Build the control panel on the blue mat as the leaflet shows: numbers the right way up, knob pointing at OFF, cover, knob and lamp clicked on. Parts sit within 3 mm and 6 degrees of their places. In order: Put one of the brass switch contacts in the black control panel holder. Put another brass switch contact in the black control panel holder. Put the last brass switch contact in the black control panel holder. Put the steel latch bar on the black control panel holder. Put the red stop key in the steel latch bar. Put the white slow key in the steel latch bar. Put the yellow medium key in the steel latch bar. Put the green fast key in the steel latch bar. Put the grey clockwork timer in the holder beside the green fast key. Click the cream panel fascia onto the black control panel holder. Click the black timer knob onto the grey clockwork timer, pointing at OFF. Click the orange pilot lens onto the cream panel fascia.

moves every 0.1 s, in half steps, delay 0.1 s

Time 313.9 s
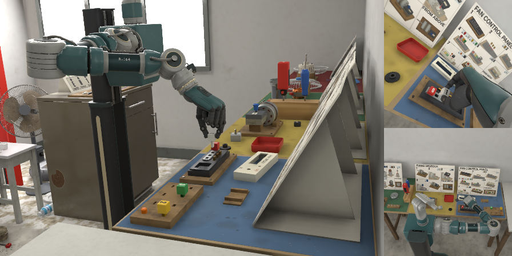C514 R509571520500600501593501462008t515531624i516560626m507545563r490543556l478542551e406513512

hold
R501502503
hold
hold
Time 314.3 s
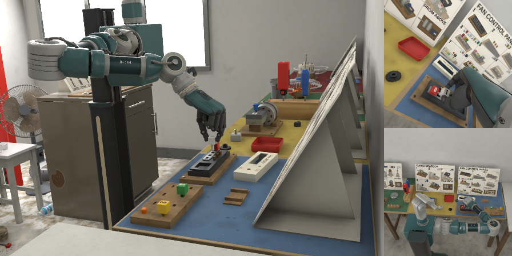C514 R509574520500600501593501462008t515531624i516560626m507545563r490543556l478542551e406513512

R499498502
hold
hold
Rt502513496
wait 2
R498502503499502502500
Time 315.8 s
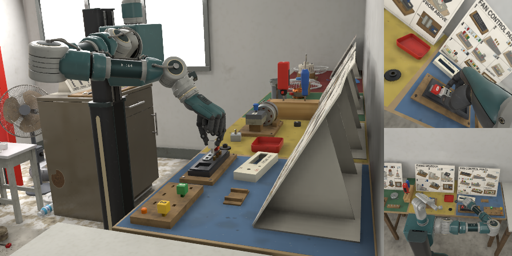C514 R509577520499600500592501460008t515531624i516561626m507545563r490543556l478542551e407514511

R498510503
R498506503
hold
hold
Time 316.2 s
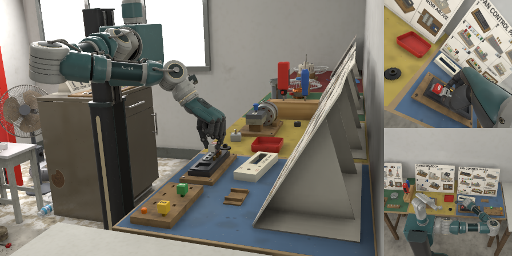C514 R509579520499600500592501460008t515531624i516561626m507545563r490543556l478542551e407515511

hold
Rt501507498i501493498
Rt500501500i500499500
Rt500499500i500501500
Rt500498500i500501500
Rt500498500i500502500
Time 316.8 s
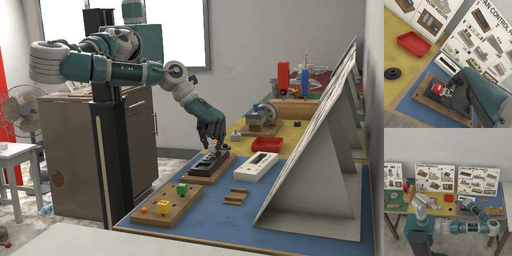C514 R509579521499600500592501460009t515530624i516562626m507545563r490543556l478542551e407515511

Rt500498500i500502500
Rt500495500i499507500m500500502r500499502l500499501
Rt500496500m500499507r500498506l501498505
Rm500499505r500499504l500499504
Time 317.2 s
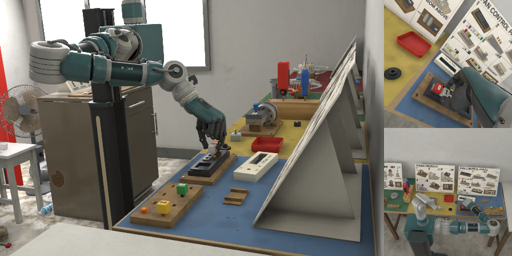C514 R509579520499600500592501460014t515527624i516565626m507545563r490543556l478542551e407515511

Rm499499504r501497504l501498504
Rm499500502r501498504l501499504
Rl501499504
R499492502m500500502r500500502
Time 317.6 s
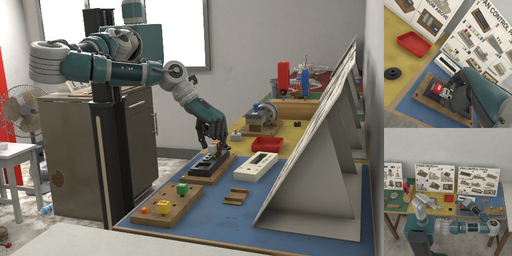C514 R509579520499600500592501460018t515524624i515570626m506544569r491539562l479539556e407515511

R499478502i500499499m500500502r499500502
R498468496m500500502l500500501
R493466484m500500502r500501501
R486470461m500500502r500501501
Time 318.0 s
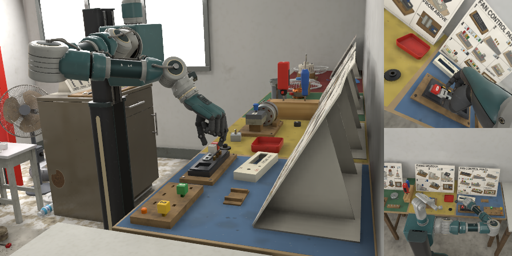C514 R508576520499600500592500460018t515524624i515570625m506544571r490539565l479539559e406514512

R476474434m500500502
R468480413m500500502
R464484401m500500502e466470514
R463488394
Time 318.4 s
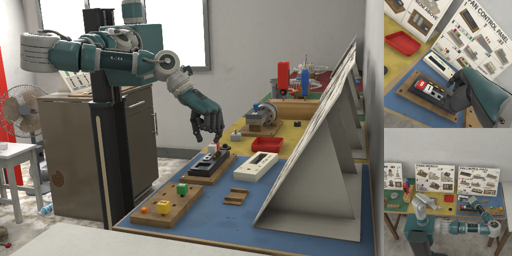C514 R504571508499600500592501460018t515524624i515570625m506543573r490540566l479539560e401507514

R464492392500498500500
R462496393
R463496394
R462498393
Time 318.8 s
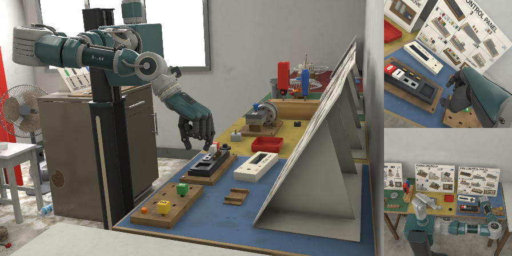C514 R497569486499600501592501461018t515524624i515570625m506543574r490540566l479539560e397504516

R462500393
R462502393
R463504394498498499500
R465508395
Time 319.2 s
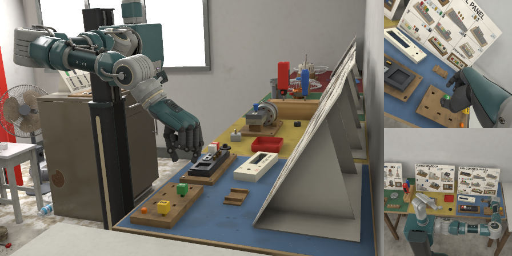C514 R489569464499600501592501461018t515524624i515570625m506543574r490540566l479539560e398506515

R465510395
R468514406
R474518424
R480520448
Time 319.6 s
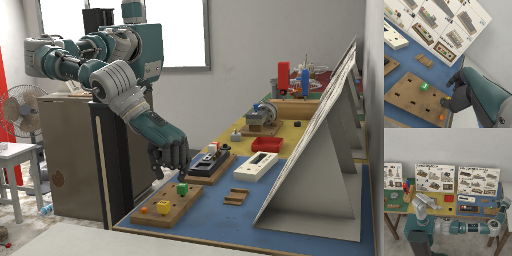C514 R481572443500600501593500462018t515524624i515570625m506543574r490540566l479539560e406512512

R489518472
R495516490
R497512501
R498506503
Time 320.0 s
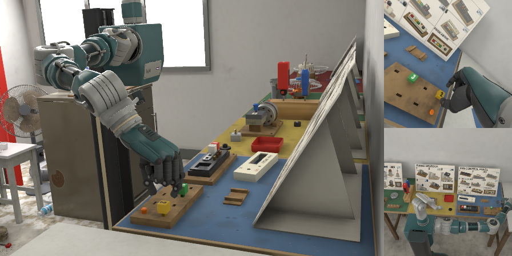C514 R479576436500600501593500462018t515524624i515570625m506543574r490540566l479539560e411517510

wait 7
R498498503
hold
hold
hold
R500500504
R500504504
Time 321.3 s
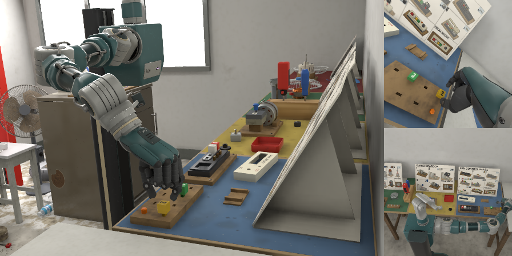C514 R478577436500600500592501462018t515524624i515570625m506543574r490540566l479539560e411517510

R500506504500498500500
R498506503
R499506506
R499506506498500499500
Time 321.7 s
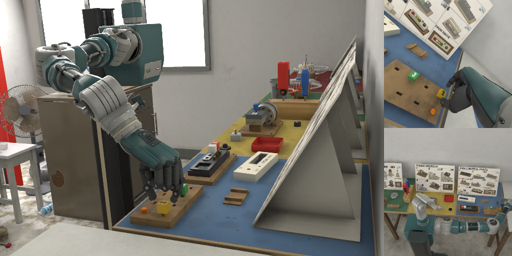C514 R478578436499600500593501463018t515524624i515570625m506543574r490540566l479539560e411517510

R499506506
R498506503
R499506502
R499508502
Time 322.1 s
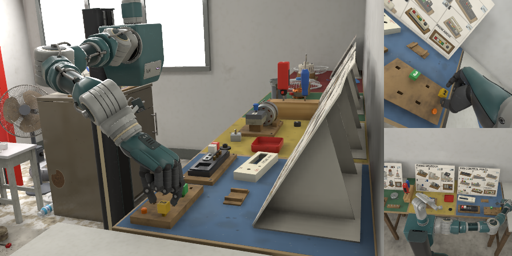C514 R478580436500600500593500463018t515524624i515570625m506543574r490540566l479539560e411517510

R500506504
R500506504
R500504504
hold
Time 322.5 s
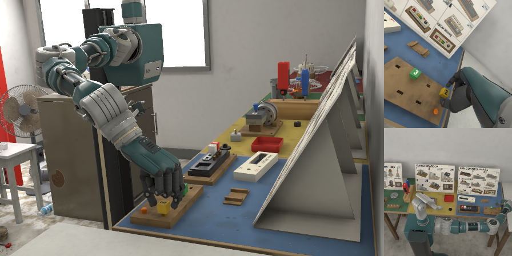C514 R478582436500600500593500463018t515524624i515570625m506543574r490540566l479539560e411518510

hold
hold
Rt500505500i500496500
hold
Rt500505500
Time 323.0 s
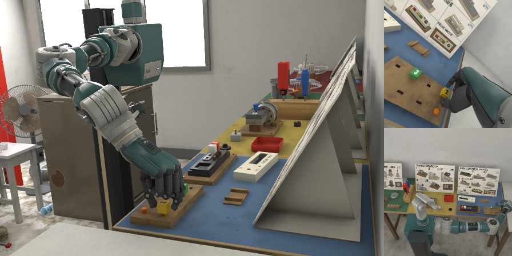C514 R478582436500600500593500463017t515525624i515569625m506543574r490540566l479539560e411518510

Rt500505500i500496500
Rt500504500i500496500
Rt500504500i500496500
Rt500500499i500499500
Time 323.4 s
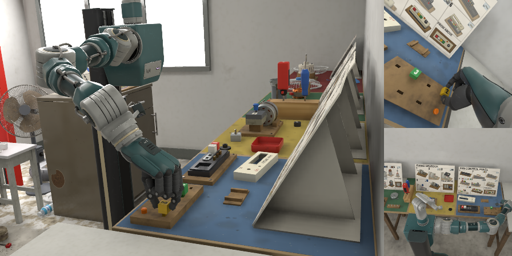C514 R478582436500600500593500463008t515531625i515565625m506543574r490540566l479539560e411518510

Rt500504499i500496499m500500499
Rt500508497i501492497m500500497r500500497l500500498
Rt501512497i502489497l501500497
Rm500500497r500500497
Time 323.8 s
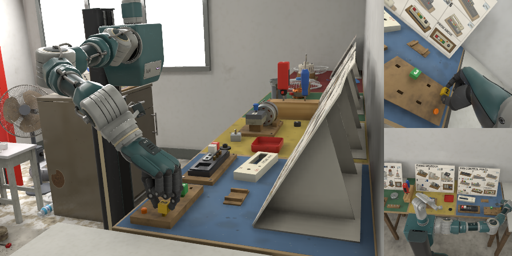C514 R478582436500600500593500463007t515532624i515563625m506543573r490540565l479539559e411518510

Rm500500497r500500497l501501497
Rt501510497m500500497r500500497
Rm500500497l500500498
Rm500500497r500500497l500500498
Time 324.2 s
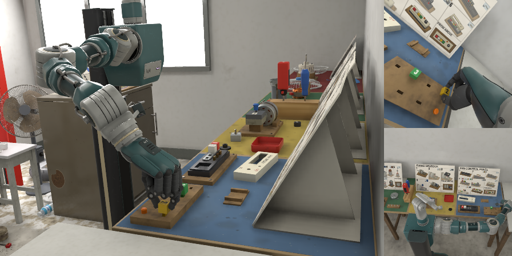C514 R478582436500600500593500463006t515533624i516563625m506544569r490540561l479540555e411518510

R498496503
R498482503m500500497r500501497l500501498
R500466504
R504452516
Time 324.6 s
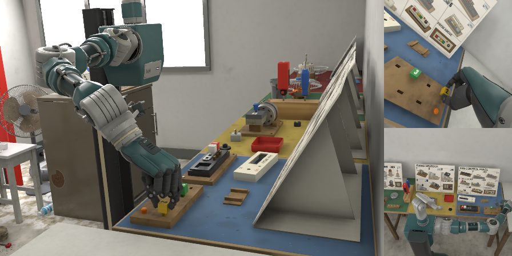C514 R478581436500600500593500463006t515533624i516563625m507544566r490540558l479540553e411518510

R509450536m500501498r500501499l500501498
R518452564
R527458591
R533468608r499501499
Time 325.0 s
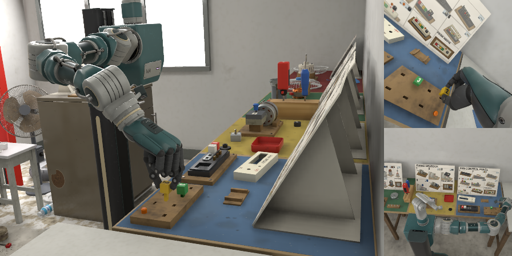C514 R480572442500600499593500463006t515533624i516563625m507544563r490541557l478541551e406512512

R536476615503500499500
R537484618e471478513
R538488619
R538490619
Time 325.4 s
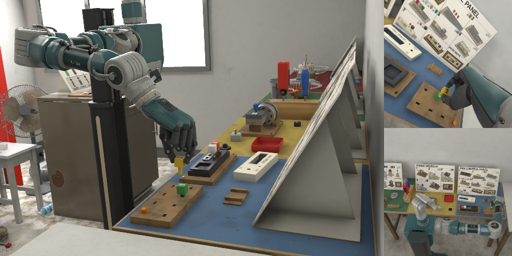C514 R488567464500600500593500463006t515533624i516563625m507545563r490542556l478541551e397505515

R537494618
R537498618
R538500616
R538506616502498501500
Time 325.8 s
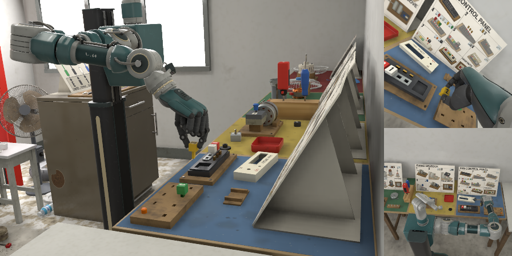C514 R496566487500600500593500463006t515533624i516563625m507545563r490542556l478541551e395503516

R539510614
R533516601
R526520581
R515522553
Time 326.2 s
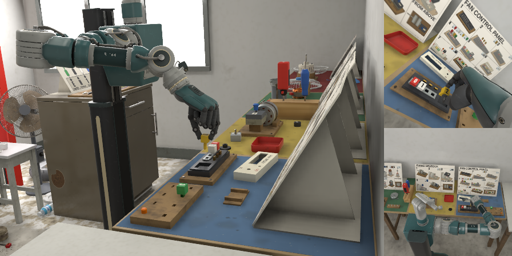C514 R504568508500600500593500463006t515533624i516563625m507545563r490542556l478541551e400507514

R506522529t502510498i501490497r500501500
R502516513
R500510504
hold
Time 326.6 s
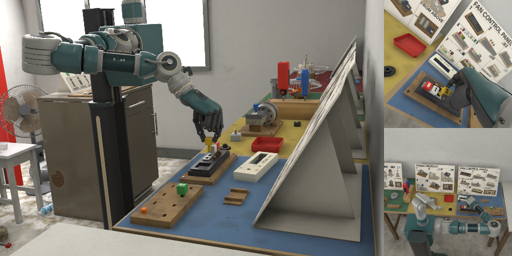C514 R506573515499600500593501463007t516533624i515563625m507545563r490543556l478541551e403510513

R499502502
hold
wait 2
R499500502498500499500
R497504501496498495500
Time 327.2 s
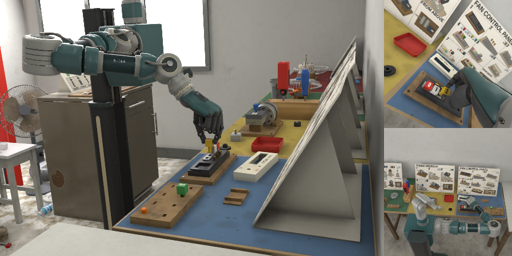C514 R506573515500600500593501463007t516533625i515563625m507545563r490543556l478541551e403510513

R496508502496498495500
R496510502
R499510502
R501512503
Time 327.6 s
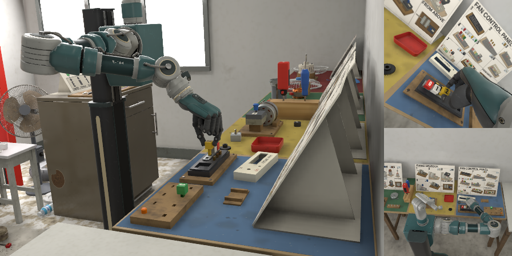C514 R506575515502600498593498464007t516533625i515563625m507545563r490543556l478541551e402509513

R501512503
R499512502
R499510502
R498510503
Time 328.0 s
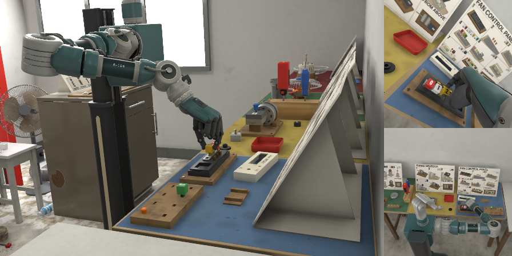C514 R506578515502600498593498464007t516533625i515563625m507545563r490543556l478541551e403510513

R500508504
hold
hold
Rt500510497
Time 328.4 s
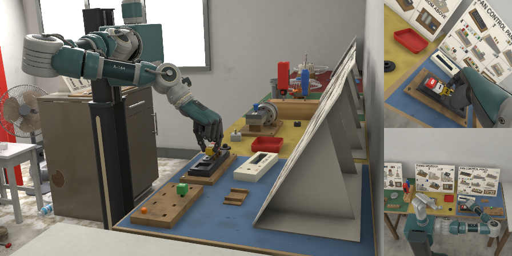C514 R506579515502600498593498464007t516533625i515563625m507545563r490543556l478541551e403511513

hold
Rt500508498i501492498
Rt500503499i500497499
Rt501500500i500501500
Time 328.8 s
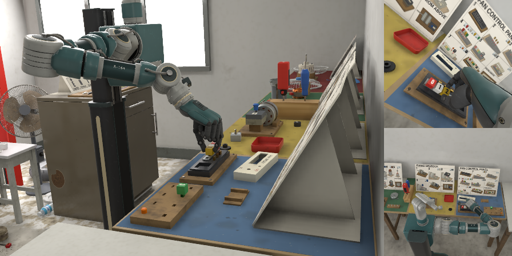C514 R506579515502600498593498464007t516533625i515563625m507545563r490543556l478541551e403511513

Rt500499500i500501500
Rt500498500i500502500
Rt500497500i500502500
Rt500494500i500505500m500500501r500500501l500500501
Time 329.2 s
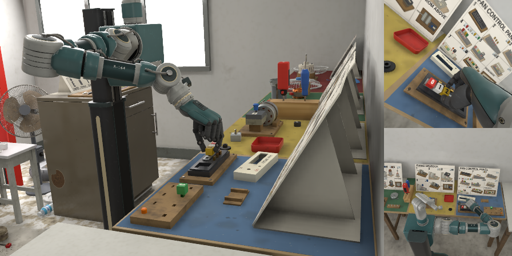C514 R506579515502600498593498464010t516531625i515565625m507545563r490543556l478541551e403511513

Rt500494500i500504500m500500502r500499502l500499504
Ri500502500m500500506r500498506l501497504
R499500502m500500506r500499504l501498505
R499498502m500500506l500500503
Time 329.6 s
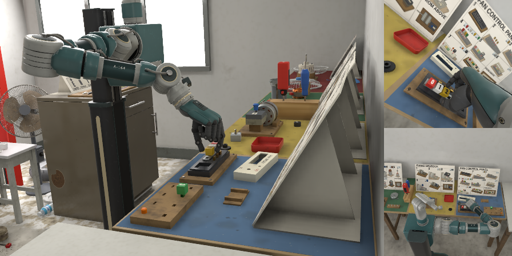C514 R506579515502600498593498464018t515525625i515569625m507544567r490541560l478539554e403511513

R499486502m500501503r500498503l500500503
R497470501m500500502r500498504l500500503
R496458491m500500502l501500502
R491456476r500500502l501500502
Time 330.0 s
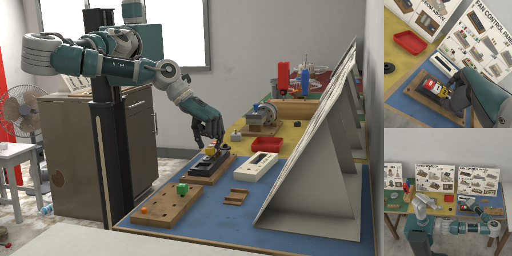C514 R506576515502600499593498464018t515524625i515569625m507545571r490539564l478539558e402510513

R481458449r500501501
R474464426m499500501r500501501
R469474407
R469482400502502501500m500499501e480490509
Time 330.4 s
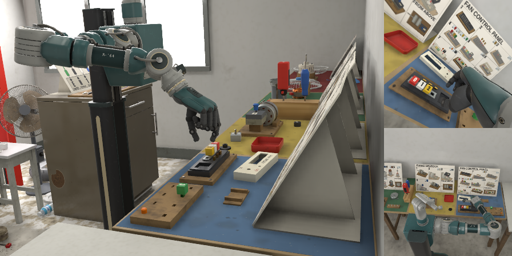C514 R502568503502600498593498464018t516524625i515569625m506544573r490540566l479539560e398505515

R468490397m500499501e487496506
R467496399
R466504398
R467508399499502502500
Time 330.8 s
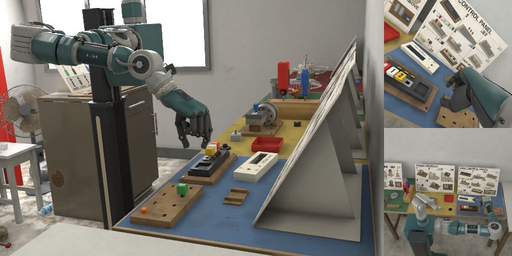C514 R495566482501600500593499464017t516524625i515569625m506543574r490540566l479539560e395503516

R469518404
R471526413
R477532430
R484534453
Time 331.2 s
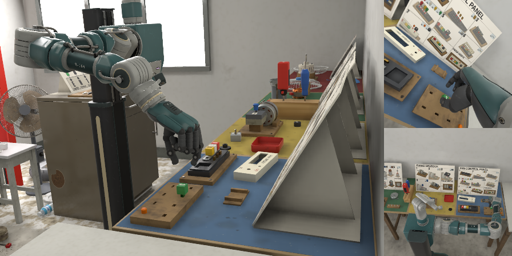C514 R489571463501600500593500463017t516524625i515569625m506543574r490540566l479539560e398505515

R491530476
R495522492
R499512502
R501508503
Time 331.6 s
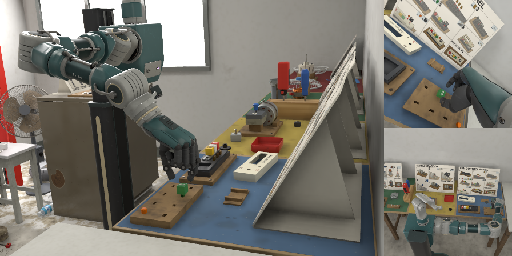C514 R487576458500600500593500463017t516524625i515569625m506543574r490540566l479539560e401508514

R501504503500500500500
hold
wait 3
R500500504
R501504503
